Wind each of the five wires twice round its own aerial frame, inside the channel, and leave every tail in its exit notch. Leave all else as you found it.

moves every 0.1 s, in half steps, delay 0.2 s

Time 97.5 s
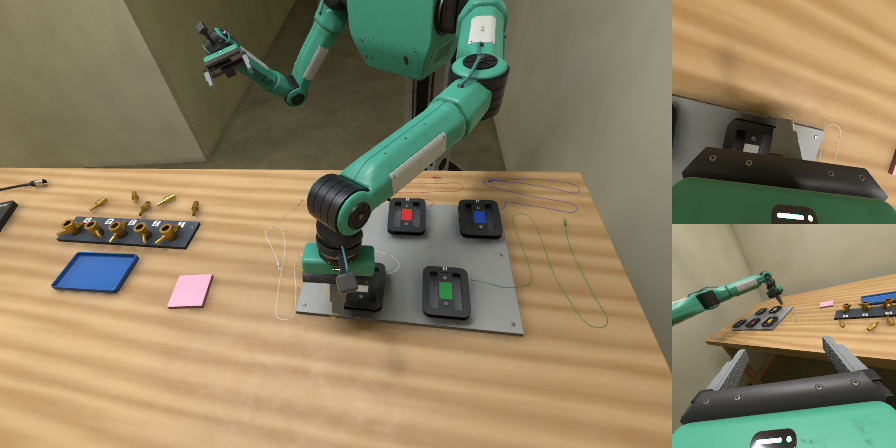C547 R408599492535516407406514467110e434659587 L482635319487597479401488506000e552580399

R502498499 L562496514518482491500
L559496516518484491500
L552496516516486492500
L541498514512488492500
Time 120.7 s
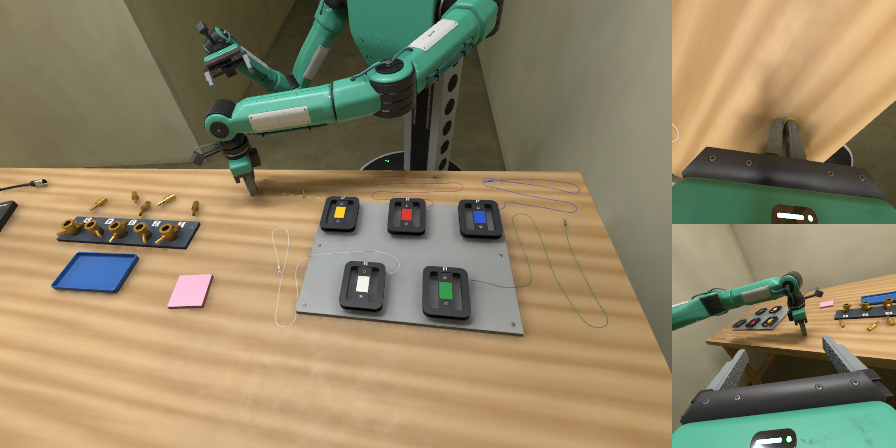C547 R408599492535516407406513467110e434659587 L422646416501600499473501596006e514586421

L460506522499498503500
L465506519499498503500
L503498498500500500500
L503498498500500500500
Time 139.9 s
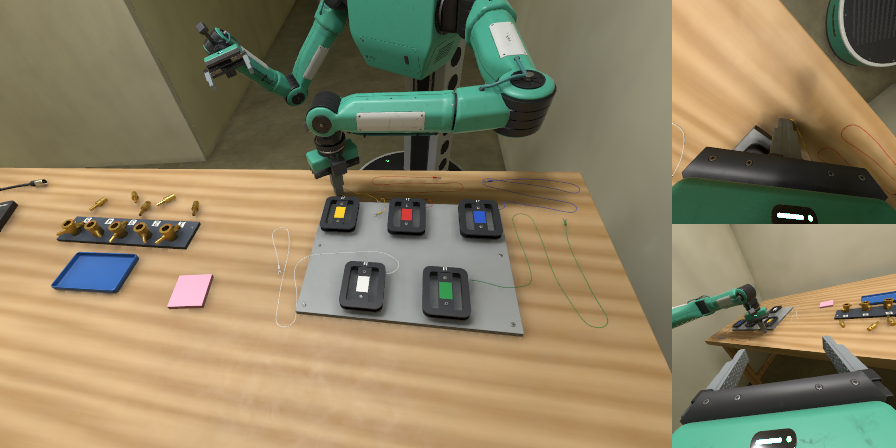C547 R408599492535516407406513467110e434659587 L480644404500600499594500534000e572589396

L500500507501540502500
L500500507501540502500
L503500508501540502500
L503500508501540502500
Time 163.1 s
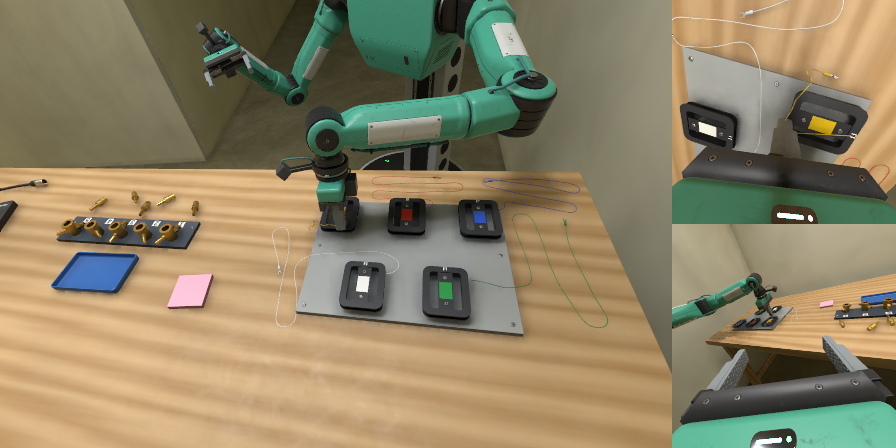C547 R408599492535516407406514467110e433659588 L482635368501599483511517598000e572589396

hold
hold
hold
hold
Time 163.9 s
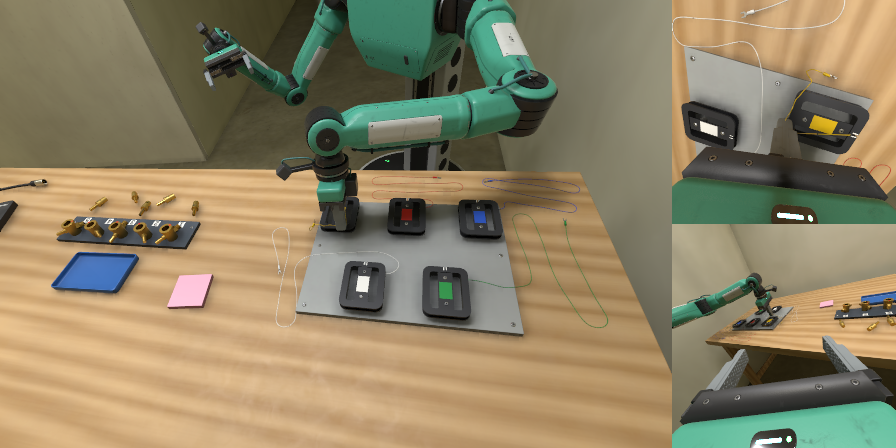C547 R408599492535516407406514467110e433659588 L482635367501598483511517598000e572589396

hold
hold
L501496504
L500492507
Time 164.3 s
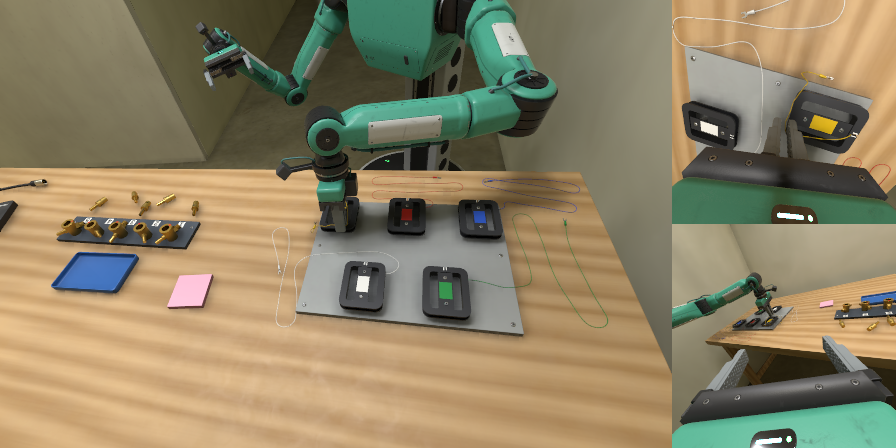C547 R408599492535516407406514467110e433659588 L482635367501598483511517598010e572589396

L501488509500500500503
L502484511
L501480512500500500503
L499456517
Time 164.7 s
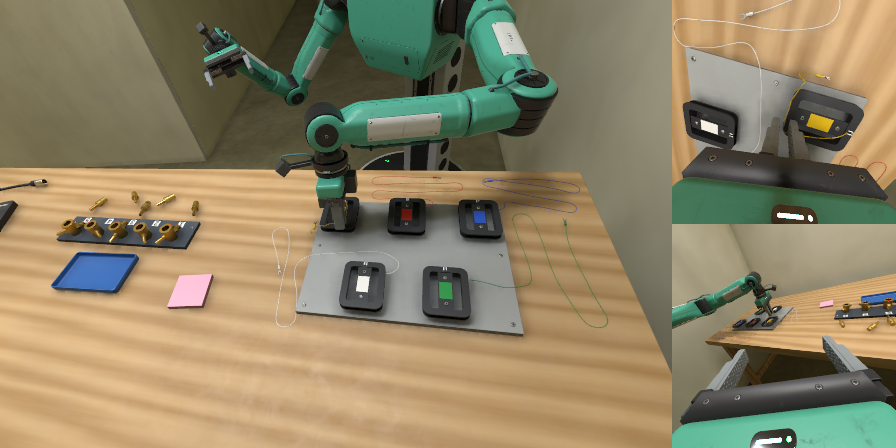C547 R408599492535516407406514467110e433659588 L482633368501598483511517598013e572588396

L500436522
L501452516
hold
hold
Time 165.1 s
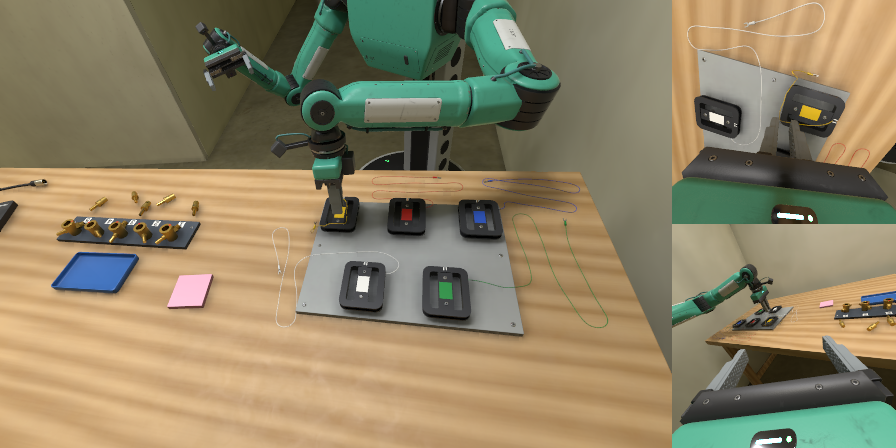C547 R408599492535516407406514467110e433659588 L482623372501598483511517598016e572585395

hold
L506500501496546498500
L512504504494590494500e529494497
L521510510488602496500e548496497
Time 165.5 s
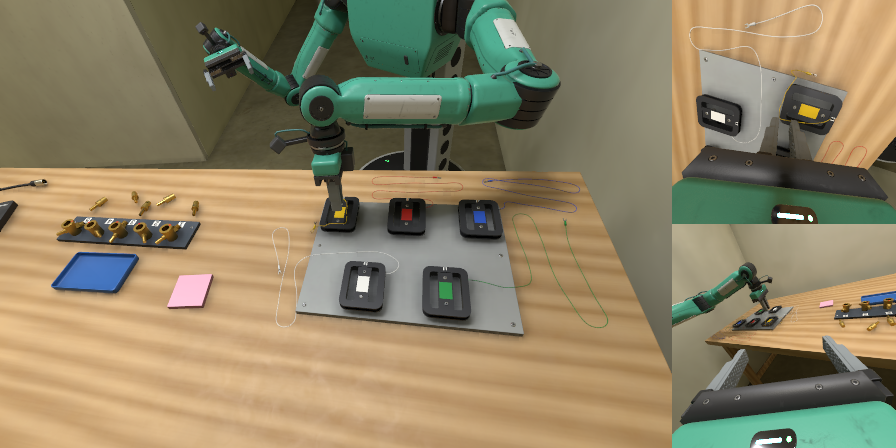C547 R408599492535516407406514467110e433659588 L482623372501598483516517597016e572584395

L527512518483604499500
L535506527481606496500
L538496532479604490503
L543494539481602482500
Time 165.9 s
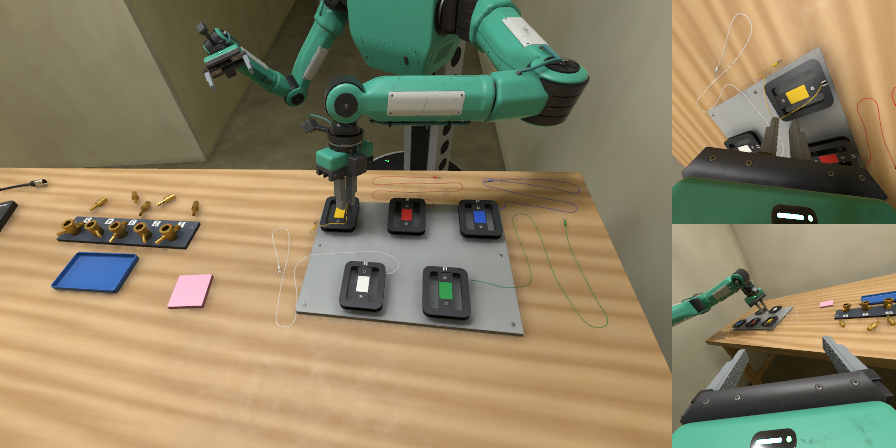C547 R408599492535516407406514467110e433659588 L486626375487596476580524555016e583584395

L545494542482600476500
L545498542482600473500e542486506
L544502545481602472500e538484506
L542502544481600475500
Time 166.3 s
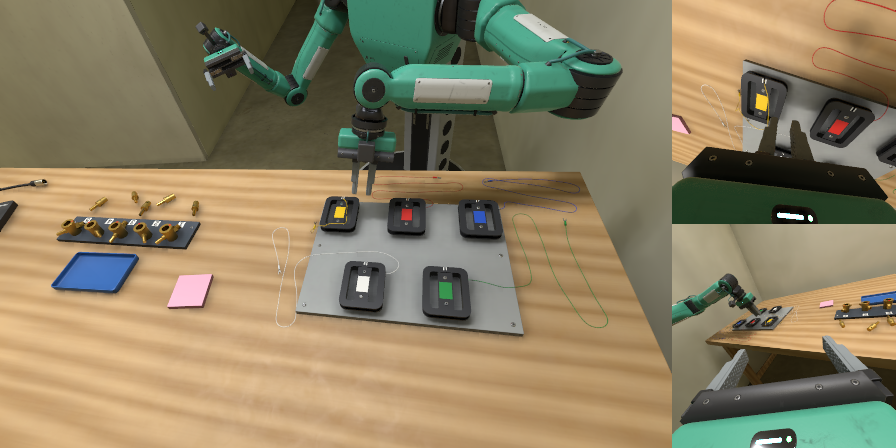C547 R408599492535516407406514467110e433659588 L496625383482595475597513479019e596583396

L541506543481600474500
L534510537481600472500
L527510533481598472500
L518508524486582478500
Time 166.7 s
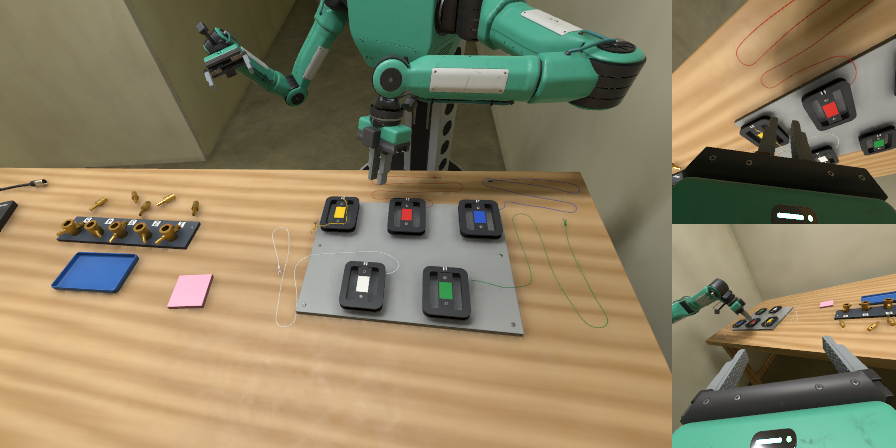C547 R408599492535516407406513467110e433659587 L504626392482595474555488417019e606581398

L512508514489562483500e508494502
L506506508492542488500
L502502506496524493500
L501500504498512497500
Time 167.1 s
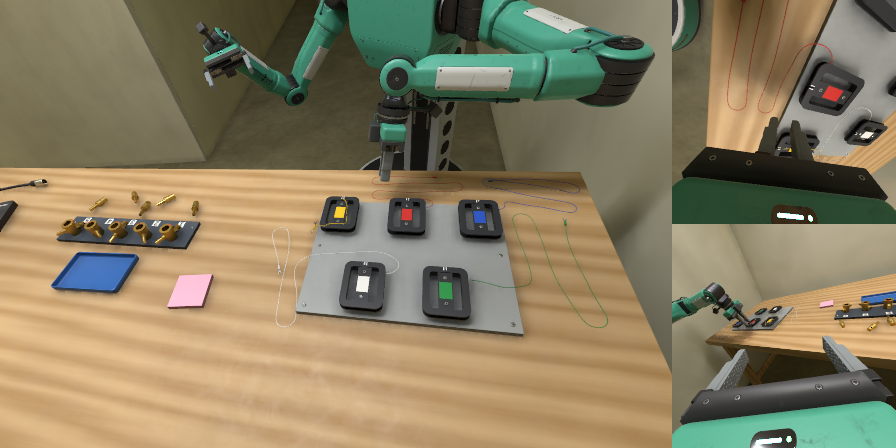C547 R408599492535516407406513467110e433659588 L508628397482595474499474403019e609581399

L501498502499506498500
L501498502
hold
hold
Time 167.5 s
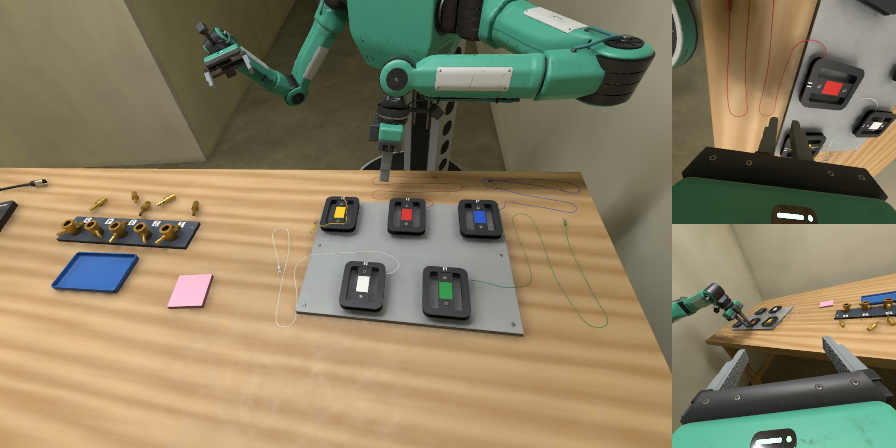C547 R408599492535516407406514467110e433659588 L508629397482595475489472404019e609580399

hold
hold
L499498503
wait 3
L500504500497538488500
L501512497496578476500
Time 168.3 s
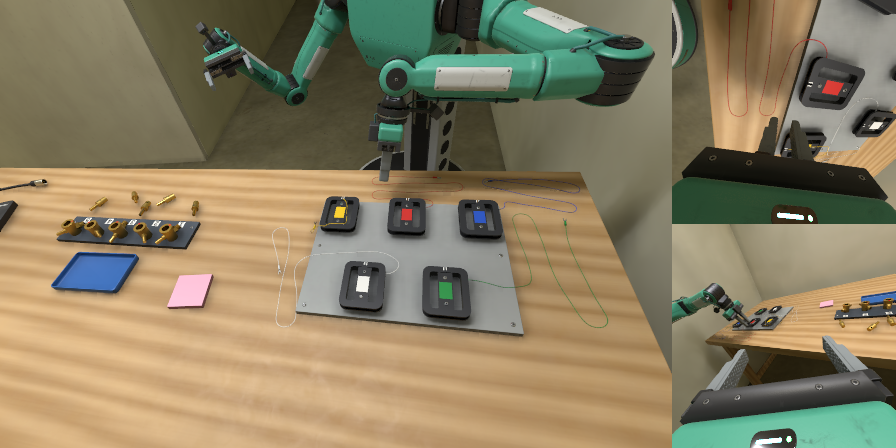C547 R408599492535516407406514467110e433659588 L508629397482595475490473404019e609580399

L501518494498592472500
L501520494501592473500e481494493
L502512496502592474500
L502502496500594478497
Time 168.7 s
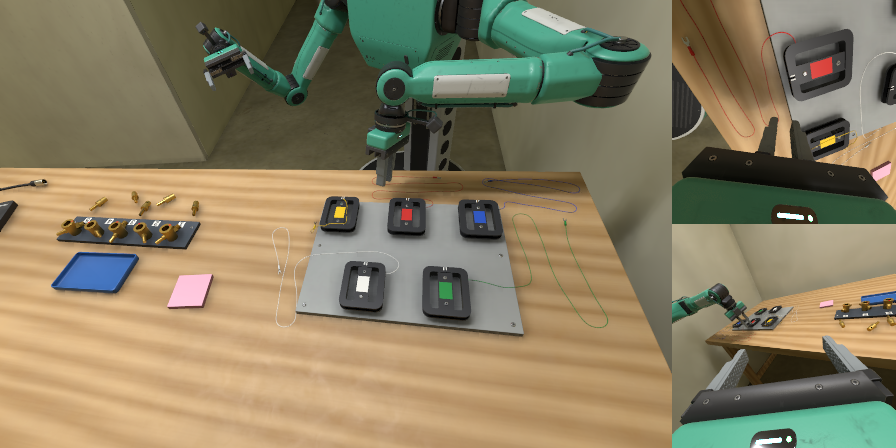C547 R408599492535516407406514467110e433659588 L508632396487598482437478426019e608581398

L502498499496594483500
L503496501493594486500
L504496502492594488500
Re499500498 L502498503493594490500e500494500
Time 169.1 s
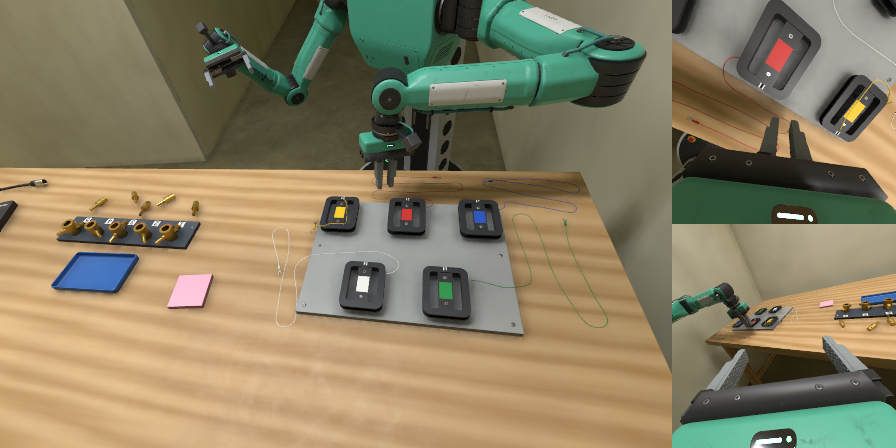C547 R408599492535516407406514467110e433659588 L508633395492599489401490487016e605580398

L502500503492596488500
L501498504491596489500
L502500506491594489500
L503500508492592488500
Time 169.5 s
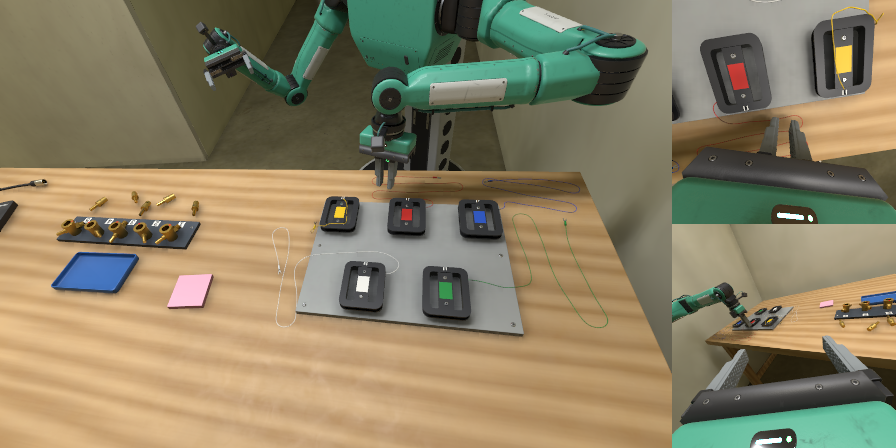C547 R408599492535516407406514467110e433659588 L508633395492599489417500556016e605579398

L501500509493578490500e497492499
L500500507496558493497
L501498504498538497497
L502500503498524497497
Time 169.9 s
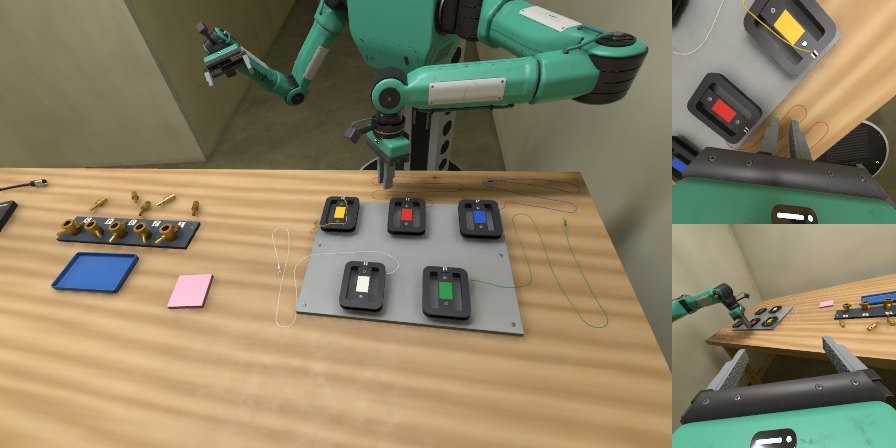C547 R408599492535516407406514467110e433659588 L508634397492599488467508594016e605578398

L501500502499512498500
L501498502500504500500
L501498502
hold
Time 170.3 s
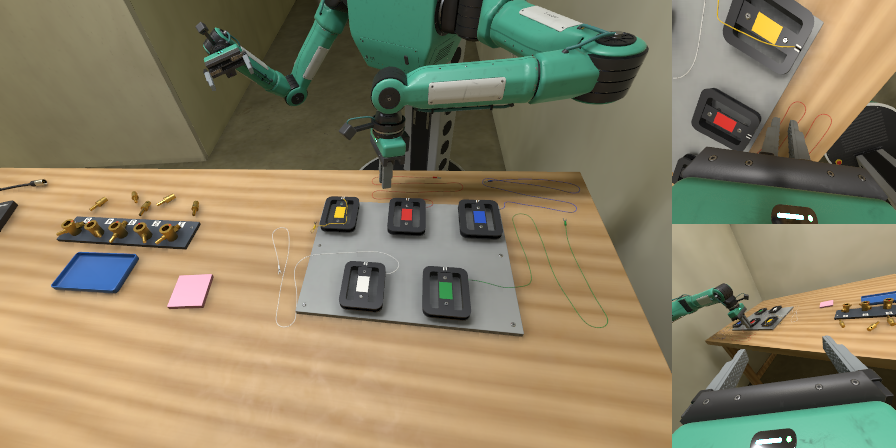C547 R408599492535516407406514467110e433659588 L508634397492599489483510598013e605578398

hold
L501508502507500496500
L503518501514498488500
L503528501516498487500
L503532501512498492500
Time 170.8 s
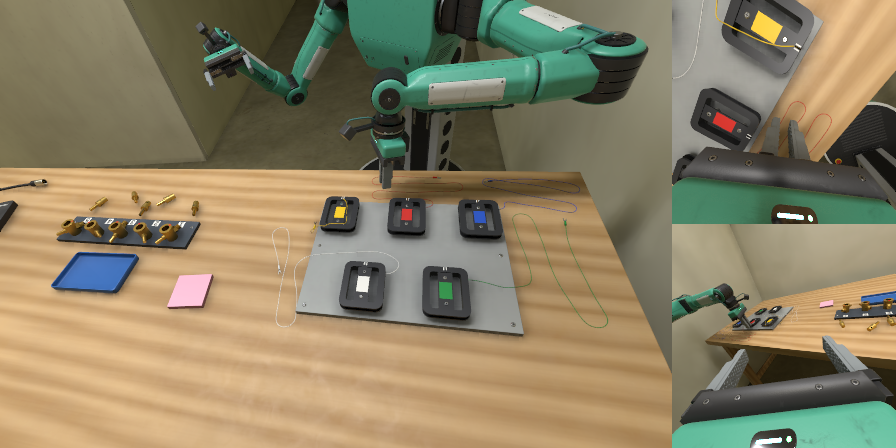C547 R408599492535516407406513467110e433659588 L508635397493599491483508598013e605578397

L503530501
L501524502502500499500
L501518502
L501516502
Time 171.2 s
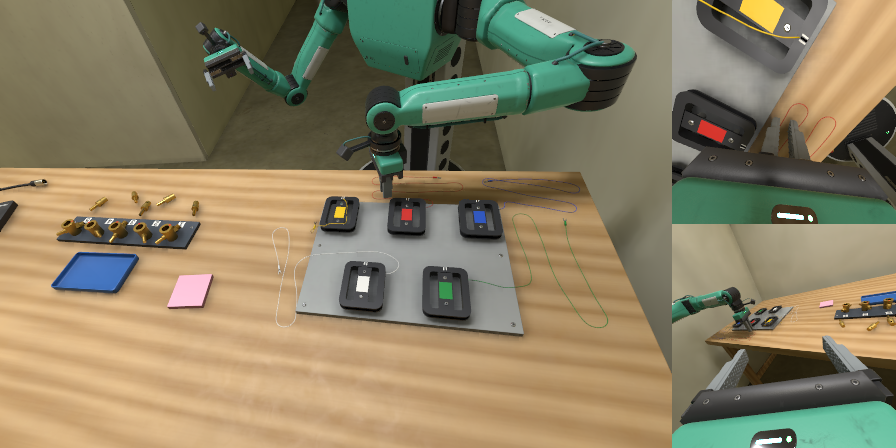C547 R408599492535516407406514467110e433659588 L509642397500600500482500598013e602581397

L501514502
L501512502
L501508502
L501508502500500500487
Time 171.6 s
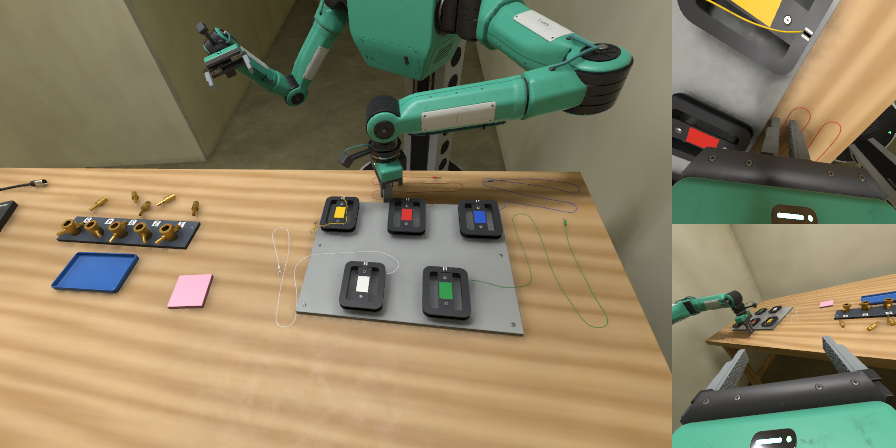C547 R408599492535516407406513467110e433659588 L509646397500600500482500598013e601582397

hold
hold
hold
L502506499
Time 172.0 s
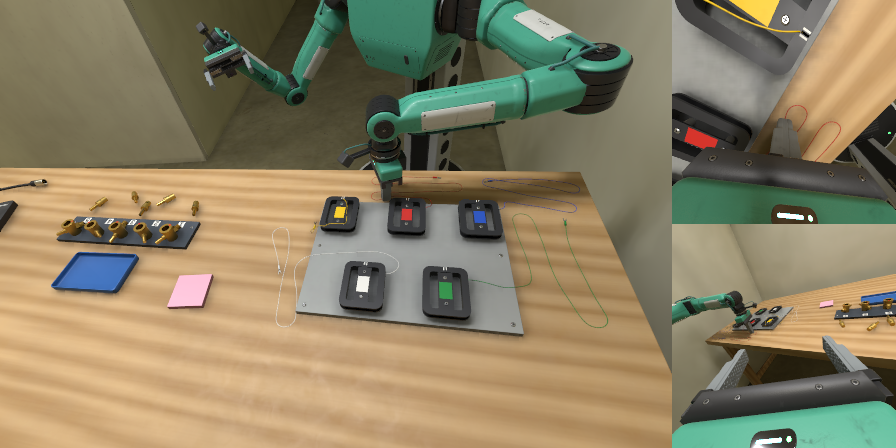C547 R408599492534516407406513467110e433659588 L509646397500600500482500598000e601582397

L499488498
L494468499
L484456506
L475462509
L462478511
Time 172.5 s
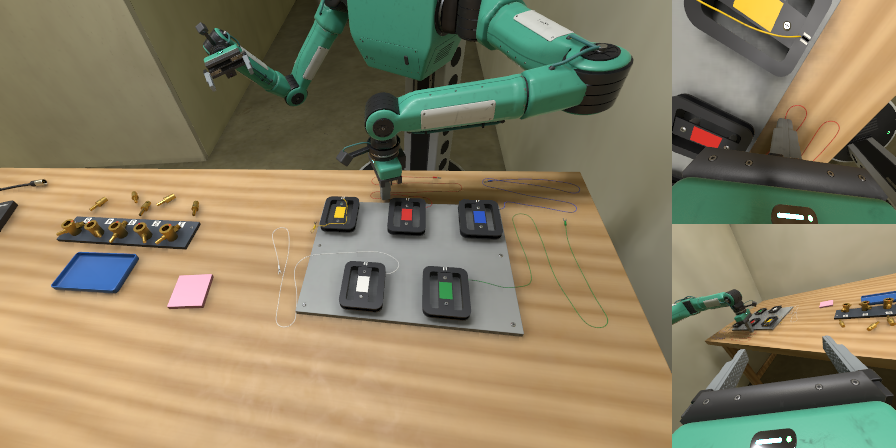C547 R408599492535516407406514467110e433659587 L508643397500600500482500598000e601581397

L456492510
L464498507e458496494
L477498506e472496497
L491496504e484498498
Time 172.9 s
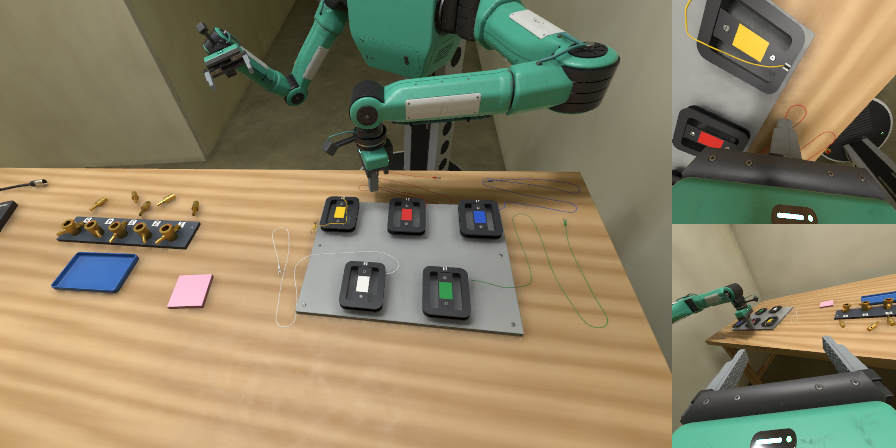C547 R408599492534516407406514467110e433659588 L500638399500600500482500598000e593580395

Le494496502
hold
hold
hold
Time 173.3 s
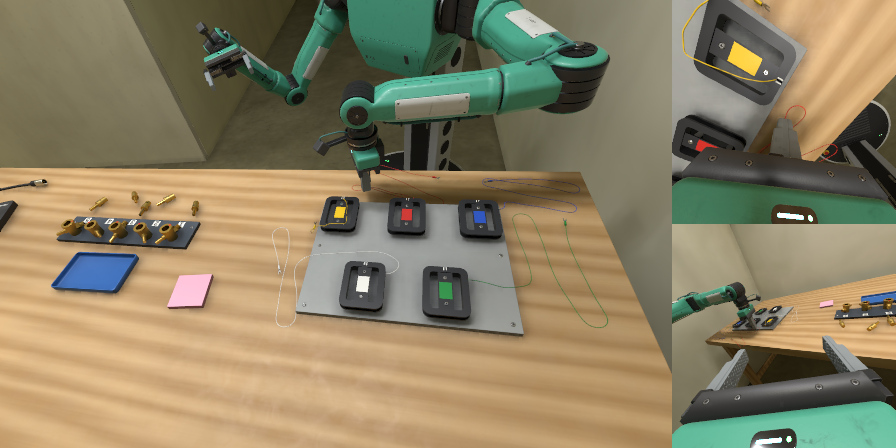C547 R408599492535516407406514467110e433659588 L497638399500600500482500598000e590579395

hold
L497498502
L492498506
L491498508
L493498507
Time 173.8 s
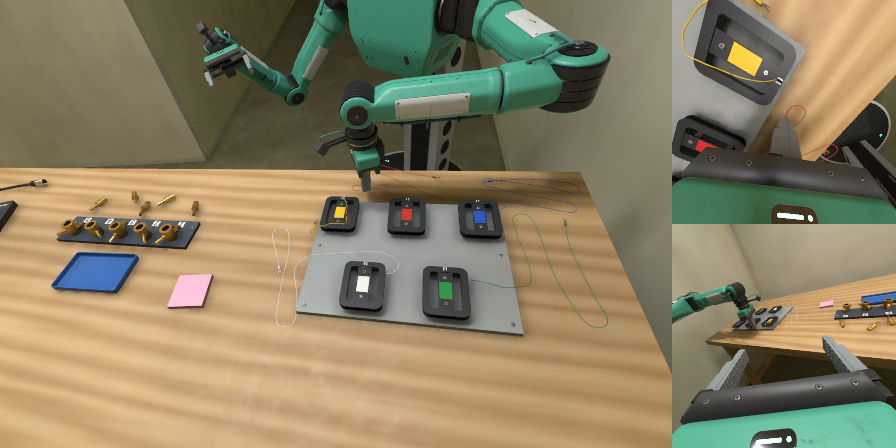C547 R408599492535516407406513467110e433659588 L497638399500600500482500598000e589579395

L493498507
L492498506
L490498507
L489498509
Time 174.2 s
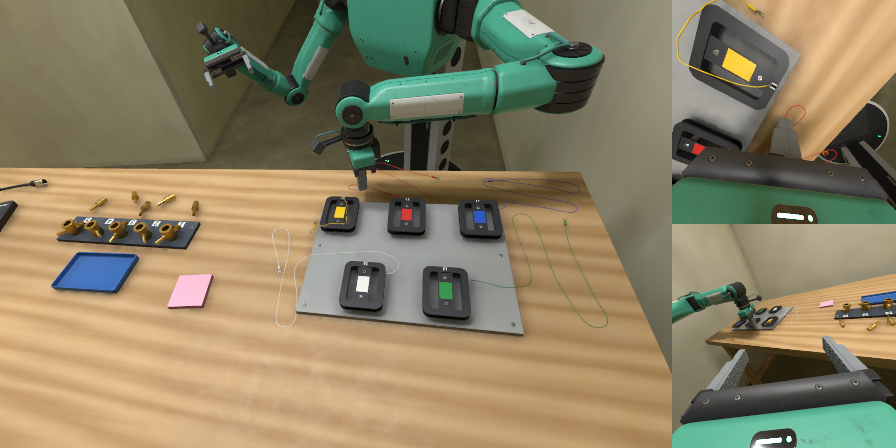C547 R408599492535516407406514467110e433659588 L495638400500600500482500598000e587579395

L491498508
L501496502
L503496501
R499498503
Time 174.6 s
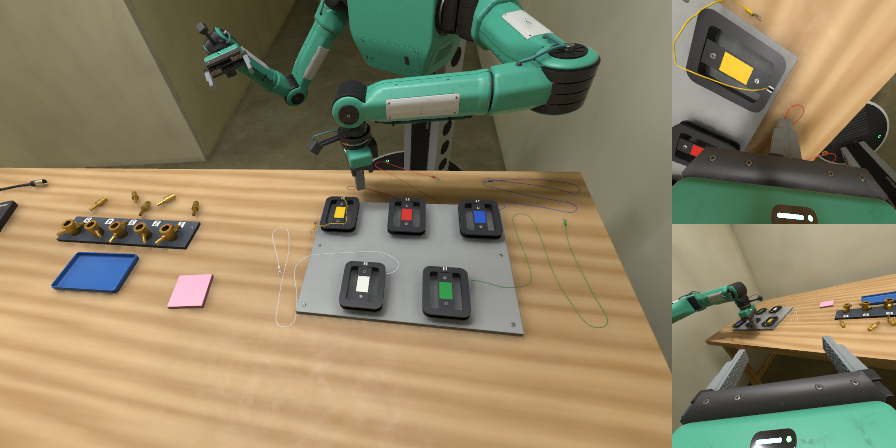C547 R408599492535516408406513467110e433659587 L494638401501600500482501598000e585579395

hold
R503498501 L499498503
hold
L498504504
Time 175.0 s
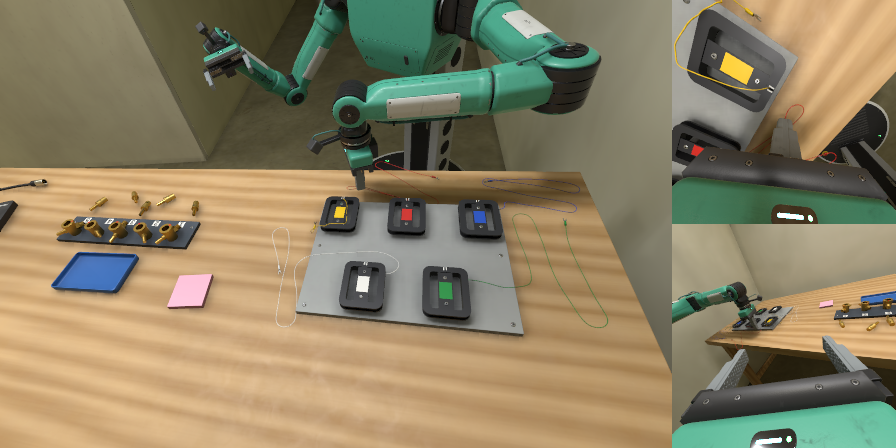C547 R408599492534516407406513468110e433659588 L494638401500600500482500598000e586579395

L494512506
L493520507
L494524506501500502500
L496522505
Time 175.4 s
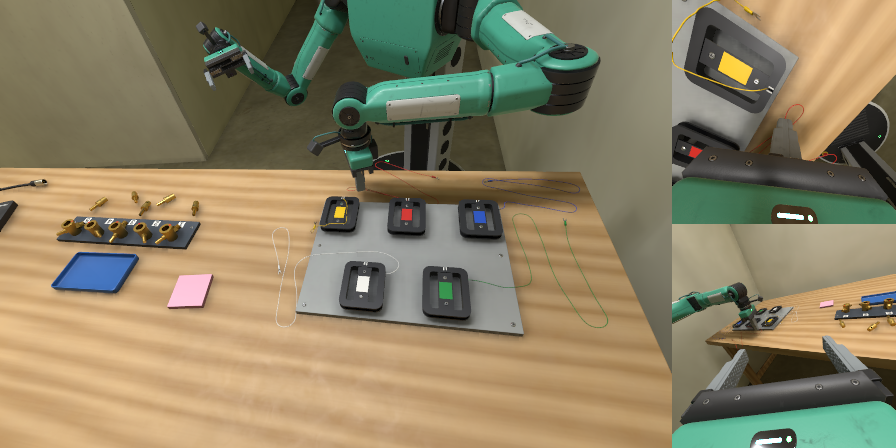C547 R408598492535516407406513467110e433659588 L494639401500600500482500598000e586579395

R499500503 L496518505
L497516507
L497514507
L496512505501500502510
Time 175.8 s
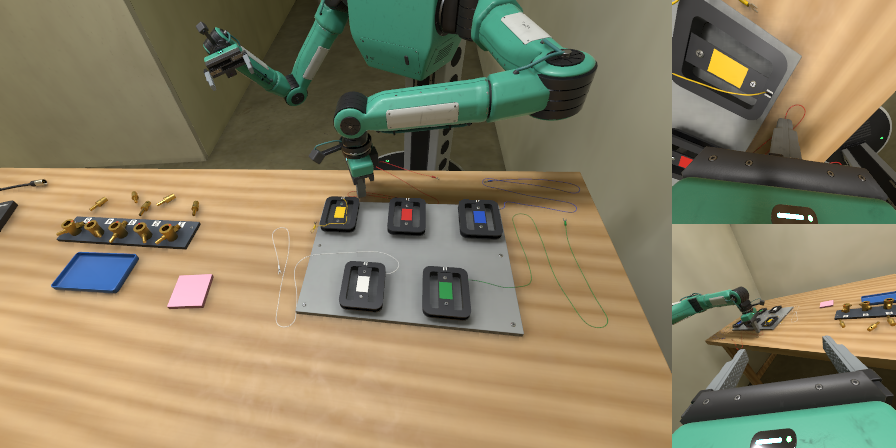C547 R408599492534516407406513467110e433659588 L494644401501600500482500598000e586581395

L494506506501500502509
hold
hold
R501498502 L493506504
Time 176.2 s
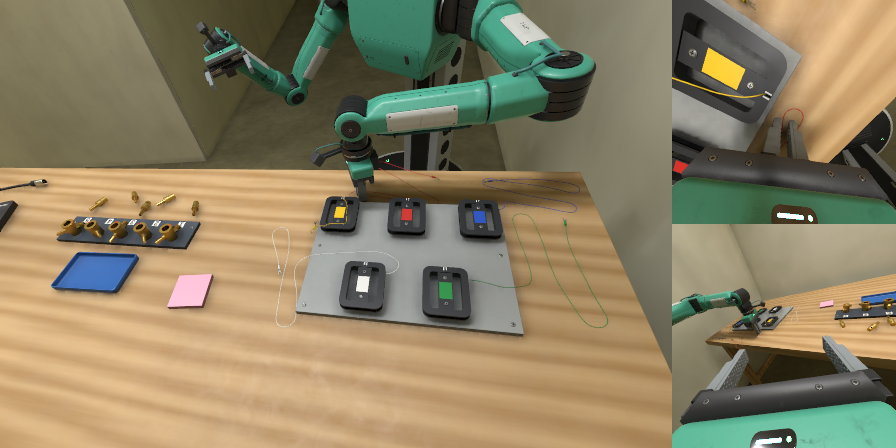C547 R408599492534516407406513467110e433659588 L494646401501600500482500598008e585582395

L487506506
L479506509
R498500501 L472506509
L469506511
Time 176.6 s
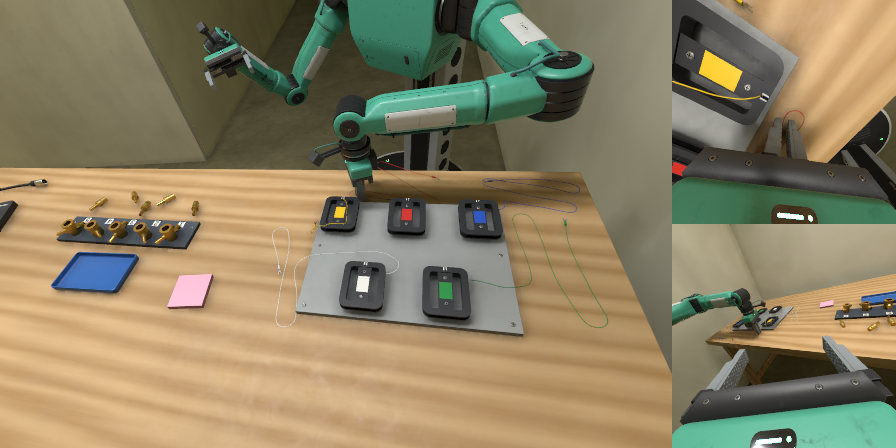C547 R408598492535516407406513467110e433659588 L493646401500600500482500598008e584582395

L469506511500500500497
L467506512
L471506510
L465506512501500502507
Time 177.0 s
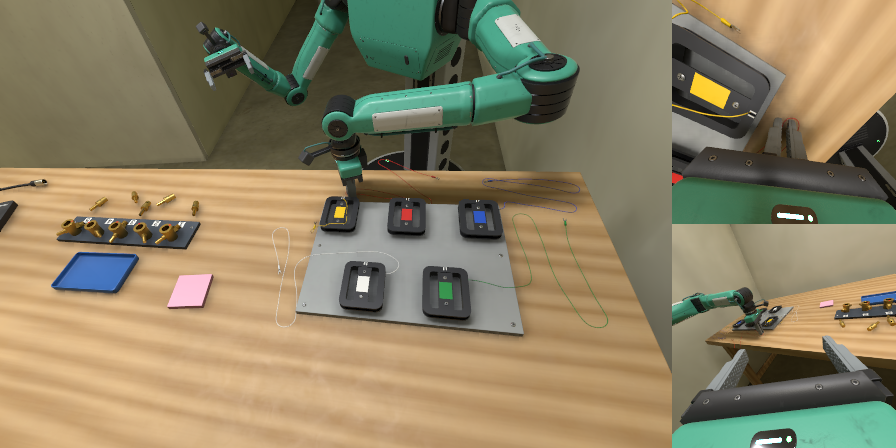C547 R408599492535516407406513467110e433659588 L487646403500600500482500598006e578583395

R498500501 L461506514
R498500501 L499500498500500500500
hold
L500498500
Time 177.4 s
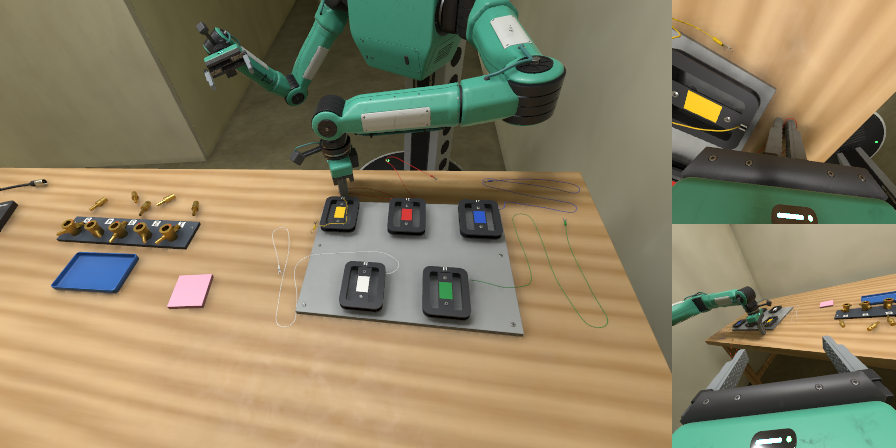C547 R408599492534516407406514467110e433659588 L483646404501600500482500598006e574583395

R501498502
hold
hold
L501502502498500501500
